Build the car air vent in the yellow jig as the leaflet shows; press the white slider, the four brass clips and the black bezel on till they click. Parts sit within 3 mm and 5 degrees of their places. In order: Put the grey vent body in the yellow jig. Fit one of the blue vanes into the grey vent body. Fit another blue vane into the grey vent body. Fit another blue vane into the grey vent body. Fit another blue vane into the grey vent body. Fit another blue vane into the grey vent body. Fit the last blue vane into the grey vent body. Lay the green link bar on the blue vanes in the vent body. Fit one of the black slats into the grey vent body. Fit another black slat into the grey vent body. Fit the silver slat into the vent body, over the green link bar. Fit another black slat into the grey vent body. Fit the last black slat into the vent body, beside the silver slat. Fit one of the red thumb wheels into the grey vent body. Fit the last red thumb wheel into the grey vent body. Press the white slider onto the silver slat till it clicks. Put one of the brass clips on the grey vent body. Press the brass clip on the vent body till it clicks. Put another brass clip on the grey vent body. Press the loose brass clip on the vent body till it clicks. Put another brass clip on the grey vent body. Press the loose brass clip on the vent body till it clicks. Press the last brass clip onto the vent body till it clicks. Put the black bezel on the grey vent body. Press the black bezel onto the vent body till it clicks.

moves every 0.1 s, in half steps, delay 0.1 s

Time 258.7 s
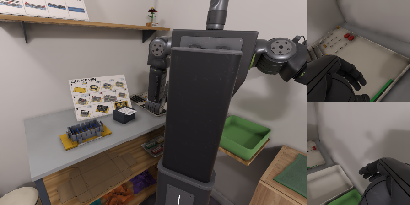C524 R643538437449585512526502597080t513490603i518589604m503590605r489590602l476588586e663535343 L543625538530595504543490410014t512474604i520448605m505447605r492466555l482467550e503591446

L548526533483462494500e559482561
L547526532487468496500
L540528527490478497500
L534528521
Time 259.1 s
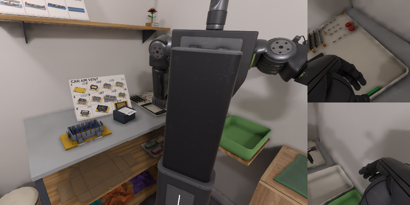C524 R643538437449585512526502597080t513490603i518589604m503590605r489590602l476588586e663535343 L552631544532595501561480423014t512474604i520448605m505447605r492466555l482467550e515587459

L520520514
L508510506
hold
L498500499
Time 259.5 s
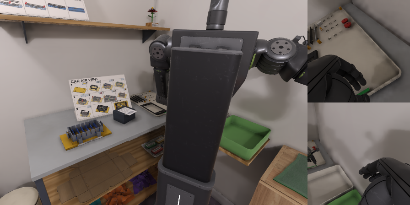C524 R643538437449585512526502597080t513490603i518589604m503590605r489590602l476588586e663536343 L555633546532595501562479425014t512474604i520448605m505447605r492466555l482467550e518586461

hold
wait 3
L496498500
hold
hold
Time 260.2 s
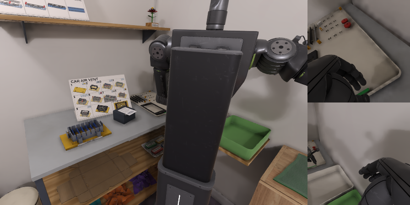C524 R643538437449585512526502597080t513490603i518589604m503590605r489590602l476588586e663535343 L555633546533595501562479425014t512474604i520448605m505447605r492466555l482467550e518586461

L497500501
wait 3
L499512497
L500524496
L502532496
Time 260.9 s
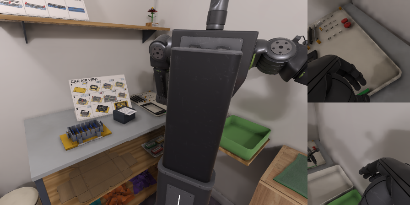C524 R643538437449585512526502597080t513490603i518589604m503590605r489590602l476588586e663535343 L555634546533595501562479425014t512474604i520448605m505447605r492466555l482467550e518586461

L502528496
L499526497
L498520499
L496514498
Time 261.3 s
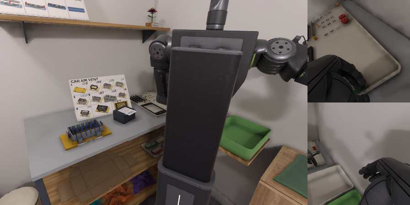C524 R643538437449585512526502597080t513490603i518589604m503590605r489590602l476588586e663535343 L555640546533595501562479425014t512474604i520448605m505447605r492466555l482467550e519586461

hold
Lm500499501
hold
L498502499m500498502
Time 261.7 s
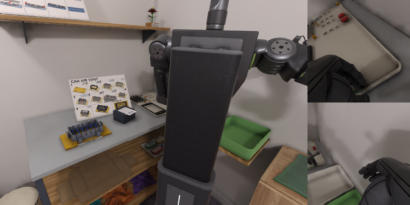C524 R643538437449585512526502597080t513490603i518589604m503590605r489590602l476588586e663535343 L555640546533595501562479425013t512474604i520448605m505449604r492466555l482467550e519586461

Lm500497502
L503502504
L509504513m500496502
L518504522m500495502
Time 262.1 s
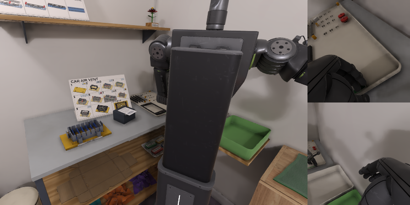C524 R643538437449585512526502597080t513490603i518589604m503590605r489590602l476588586e663535343 L556640546532595501562479425012t512474604i520448605m505450604r492466555l482467550e519585461

L521504530m500494503
L521502533
L519502534m501492504
L517502533
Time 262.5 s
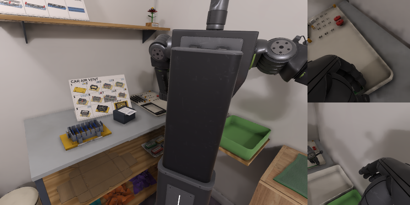C524 R643538437449585512526502597080t513490603i518589604m503590605r489590602l476588586e663535343 L560641552532595501562479425012t512474604i520448605m505451604r492466555l482467550e524581468

L514502534m501491504
L513504533m501490504
L513504533
L509502527m501489504
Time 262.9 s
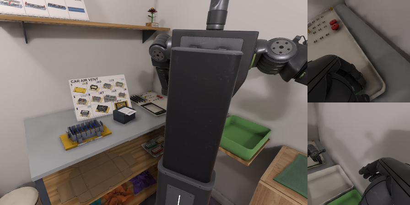C524 R643538437449585512526502597080t513490603i518589604m503590605r489590602l476588586e663535343 L562641557532595501562479425012t512474604i520448605m505450604r492466555l482467550e527577473

L506500519
L500490509m500488504
L497476501m500489504
L487470491501498507500
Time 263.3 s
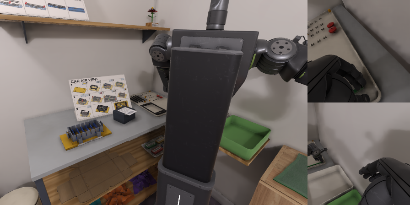C524 R643538437449585512526502597080t513490603i518589604m503590605r489590602l476588586e663535343 L563640560532595501562479425015t512474604i520448605m506445606r492466555l482467550e529574477

L470474476499494520500m500499500
L454484462497488532500m500507498
L444492452496486538500m500508497
L444496452496486540500m500507498
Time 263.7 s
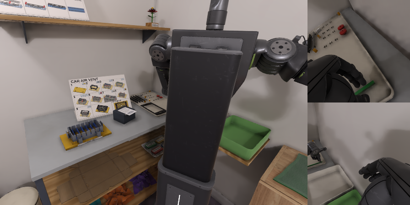C524 R643538437449585512526502597080t513490603i518589604m503590605r489590602l476588586e663536343 L558636556521598501567486427016t512474604i520448605m505443607r492466555l482467550e527577473

L447500458497486537500
L462500470497490528500e506508483
L476500481
hold
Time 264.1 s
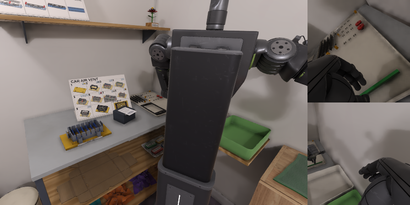C524 R643538437449585512526502597080t513490603i518589604m503590605r489590602l476588586e663536343 L549636549501600500574499433014t512474604i520448605m505448605r492466555l482467550e526580469

hold
hold
hold
L492510503500506500500
L487522504500512500500
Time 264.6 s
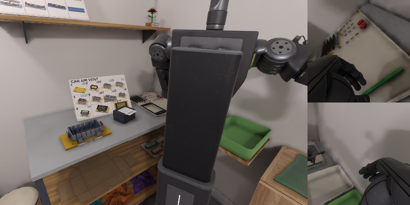C524 R643538437449585512526502597080t513490603i518589604m503590605r489590602l476588586e663536343 L549636549500600500574500433014t512474604i520448605m505448605r492466555l482467550e527580468

L484530505499514502500
L488530505500512500500
L492526503
L496524500
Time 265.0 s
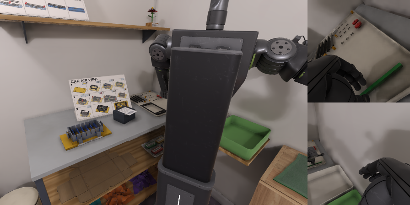C524 R643538437449585512526502597080t513490603i518589604m503590605r489590602l476588586e663536343 L547641550500600500569500428014t512474604i520448605m505448605r492466555l482467550e525580469

L496516498
hold
Li500499500
Lt501496499i500502500m500502499r500500499
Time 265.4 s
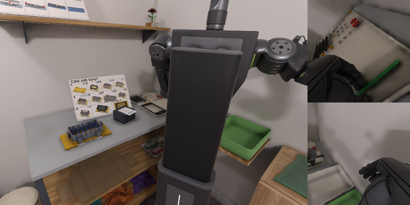C524 R643538437449585512526502597080t513490603i518589604m503590605r489590602l476588586e663536343 L547643550500600500568500427013t512474604i520447605m505448605r492466555l482467550e525580469

L498504499500500500500t501495499m500503499r500500497l501500498
Lt501495499m500503499
Lt501496499i499502499m500503499
Lr499500498l500500498
Lr499500498
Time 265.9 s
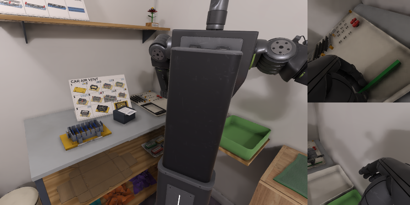C524 R643538437449585512526502597080t513490603i518589604m503590605r489590602l476588586e663535343 L547643550500600500568500427007t513469603i520449605m505451604r492466552l483467548e525580469

Li500501500r500500498l500500498
L496500498r500499498l500499498
hold
Lt500499500
L496498498r500499499
L496482498t499503501i500498501m500500501r500499500
